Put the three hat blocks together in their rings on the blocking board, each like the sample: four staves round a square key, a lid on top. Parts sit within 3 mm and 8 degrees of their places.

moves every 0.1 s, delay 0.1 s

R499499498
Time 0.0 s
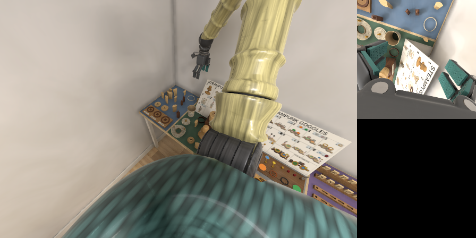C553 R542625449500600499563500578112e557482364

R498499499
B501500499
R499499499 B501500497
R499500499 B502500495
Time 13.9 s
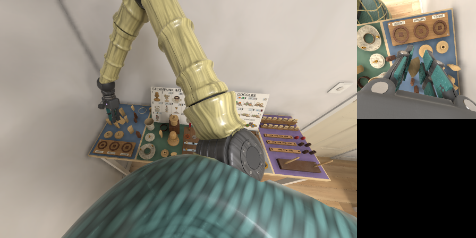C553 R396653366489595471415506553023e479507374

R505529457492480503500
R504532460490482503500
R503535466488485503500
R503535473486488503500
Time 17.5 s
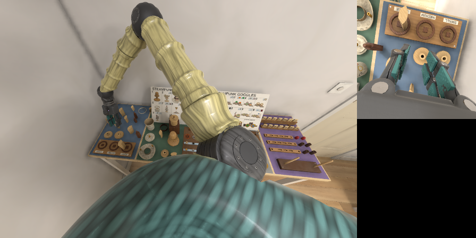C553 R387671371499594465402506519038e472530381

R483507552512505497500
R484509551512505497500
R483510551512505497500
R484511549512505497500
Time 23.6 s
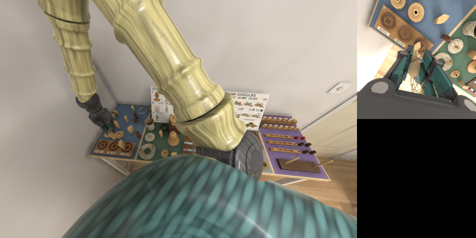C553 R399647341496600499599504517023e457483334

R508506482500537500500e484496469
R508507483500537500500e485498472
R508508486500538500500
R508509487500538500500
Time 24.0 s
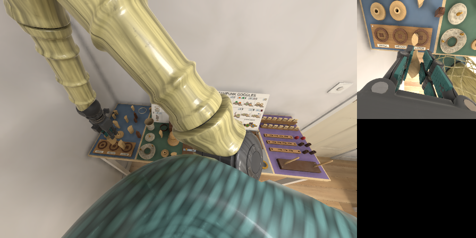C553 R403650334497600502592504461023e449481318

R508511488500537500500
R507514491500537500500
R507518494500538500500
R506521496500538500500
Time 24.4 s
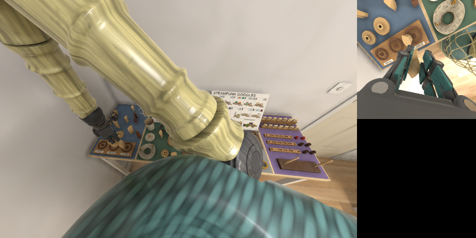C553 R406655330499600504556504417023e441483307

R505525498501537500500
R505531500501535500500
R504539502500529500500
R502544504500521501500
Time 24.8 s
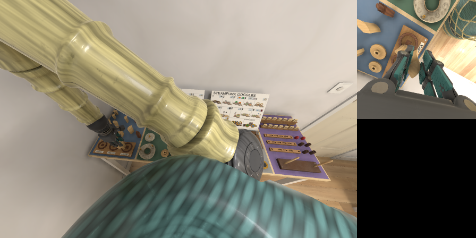C553 R409668329501600505506505400023e432492302

R501540503500512501500
R501530501
R500515499
hold
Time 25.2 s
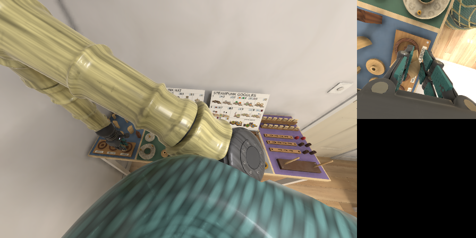C553 R409683330502600504490504401023e424506308

R500500499
hold
hold
R501500502
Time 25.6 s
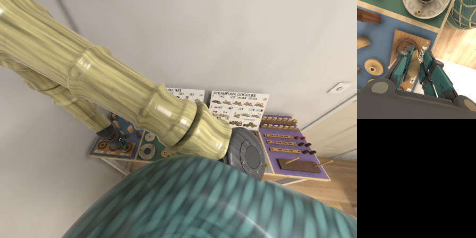C553 R409684330501600504491504401023e423507308

R502500505501500500500
R501501505
R501503504
R500503502
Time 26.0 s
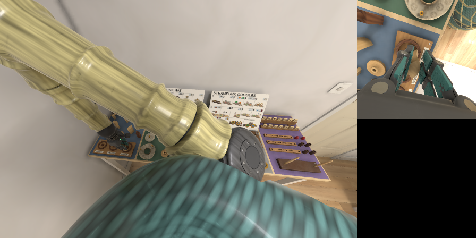C553 R409684331501600505491505401023e423508309

R500503501
R500504500
R500505500
R499504500
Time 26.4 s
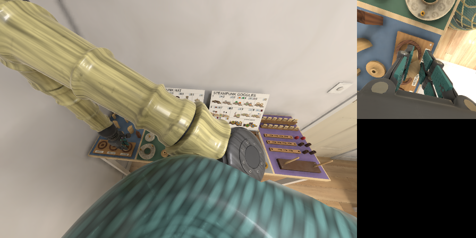C553 R410686332502600505491505401023e423509310

R499503500
R500502500
hold
hold
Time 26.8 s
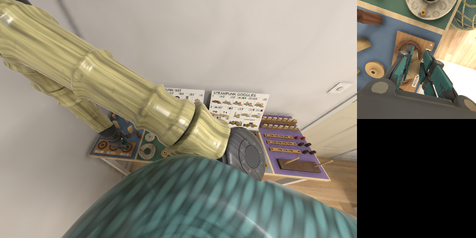C553 R409687332501600505491505401023e422511311

R500501499500501500515
R500501499500501500506
hold
hold
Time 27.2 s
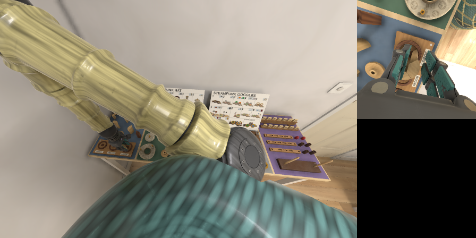C553 R409687332501600505490505401030e422511311

R500496500
R500487500500499500500
R499479502500493500500
R497476506500481500500
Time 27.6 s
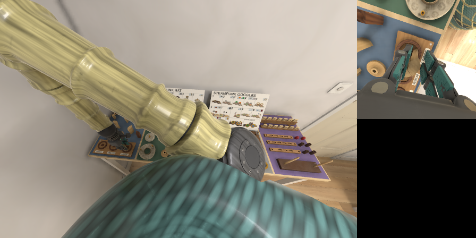C553 R409684332501600505492505400029e423509310

R495480509499471500510e516482513
R494486511499465499500e516487520
R494491512499463499500e513492520
R493492512499462500500e512495520
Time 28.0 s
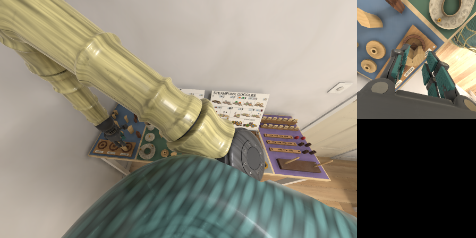C553 R407676336499600504535504407039e429501314

R493494511500462500500e512497521
R493495511500463499500
R493497511500463499500
R493497512499463499500
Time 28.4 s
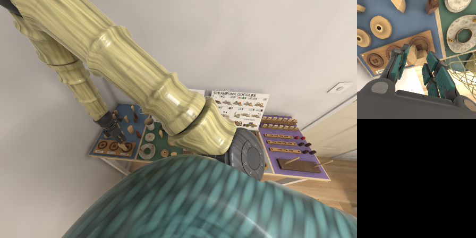C553 R404674341498600502580503440039e434500323

R493497511499462499500
R494498511500462500500
R493499511500463500500
R493499511500463499500e515506528
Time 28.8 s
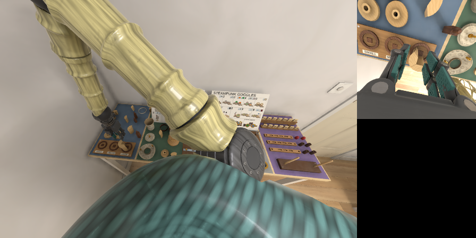C553 R401673346498600500600502493039e440500333

R493499511500463499500e517507530
R494500512500463500500e517508529
R494500511500463500500e516510528
R493500511501463499500e516511527
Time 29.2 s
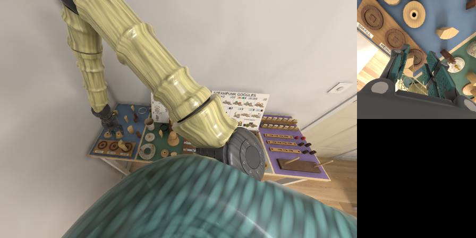C553 R398673351499600499588501548039e446504345

R493500511501462499500e516513527
R493500511500462500500
R493501511500463500500
R493501511501463500500
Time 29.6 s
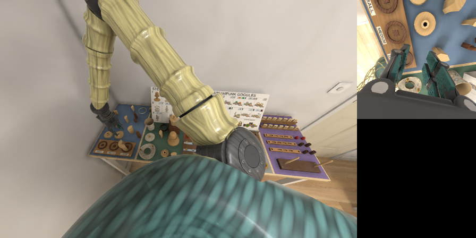C553 R395673356500600499548501588039e454509358

R493501511501463500500
R493501511501463500500e517518524
R493501511500462500500
R494502511500462500500
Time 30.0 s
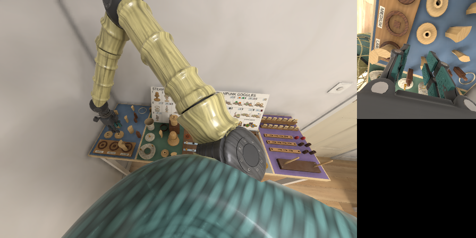C553 R392673361501600500494500600039e461516368

R493502511501462500500
R493502510501463500500e512518516
R493502511501463500500e514519517
R493502511500462501500
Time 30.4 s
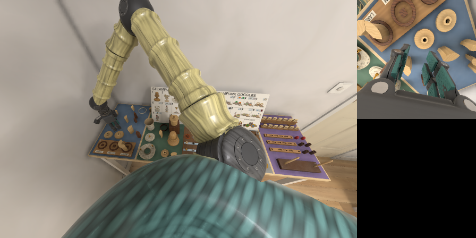C553 R389674366501600501442500581039e466524376

R493502511500462501500
R493502511500463500500
R493503510500463500500e510518512
R493502511500462501500e510519512
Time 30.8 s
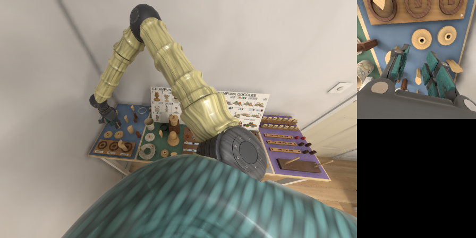C553 R386675370500600500410500543039e471531381

R494503511500462501500e510519511
R493503512500462501500e509519510
R493503510500462501500e508518509
R493503511500462501500e507518508
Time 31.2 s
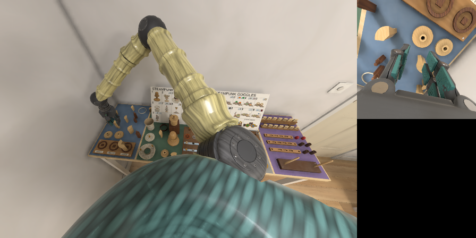C553 R383676374499600499401499488039e475540386

R494504511500462501500e506518507
R494504511499463501500e505518506
R493503511499463500500e504518505
R493505510500464500500e502518504
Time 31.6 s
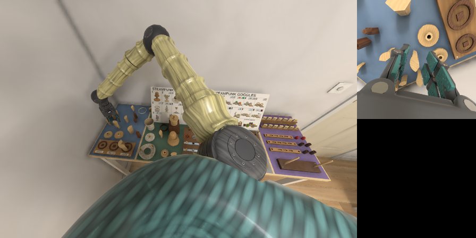C553 R380678380498600497427497432039e478547389

R494505509500468501500
R496505506500475501500
R497504505500484500500
R499502502500492500500
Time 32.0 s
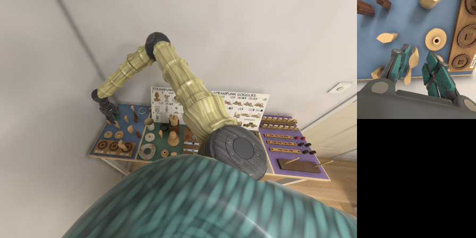C553 R378681384499600496462496407039e478554391

hold
R500499499
hold
hold
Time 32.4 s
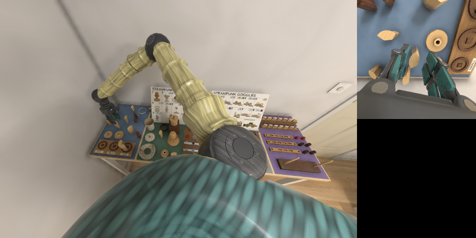C553 R378681384499600496466496406039e478555391

R500507500
R500514500
R500518499
R499517499
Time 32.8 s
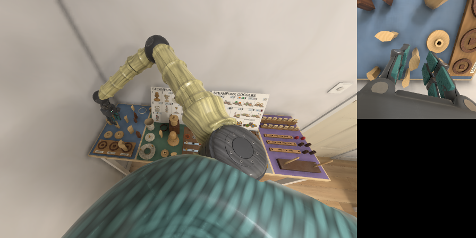C553 R378685384499600496466496406039e477557390

R500514499e498511500
R500510500
hold
hold
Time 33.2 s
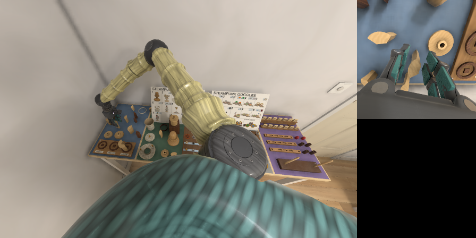C553 R378690384499600496466496406039e475561390

R500500499500500500478
hold
hold
hold
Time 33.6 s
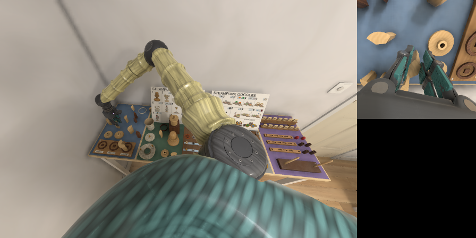C553 R378690384499600496466496406023e475561390

hold
hold
R500489500
R501479499500502500500
R506471497500512501500
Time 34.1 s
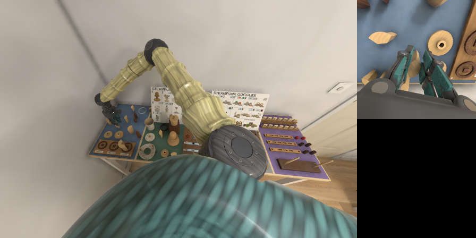C553 R378689384499600496466496406023e476560390

R511470494500524500500e515473503
R514474493500532500500e515472502
R516481492500536500500e513475501
R516485491500537500500e510475499
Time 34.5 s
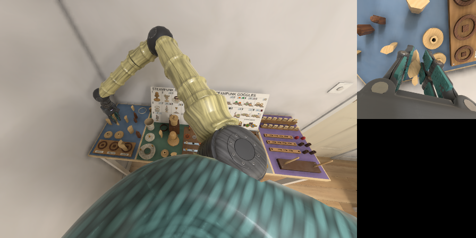C553 R383676382497600497434496425023e481549391

R515488491499538499500e508477498
R514489492499538499500e504478496
R513490492500538500500e503478495
R513491492500538500500e501478494
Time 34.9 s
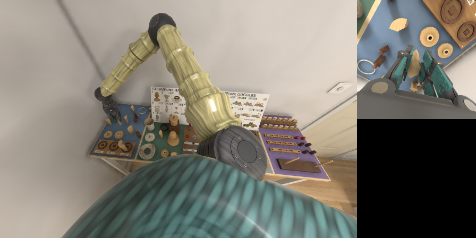C553 R388672379496600498406496466023e485539390

R513492492500538500500e499478493
R513493491500538499500e498479492
R512494491500538500500e496479491
R512494492500538500500e495479490
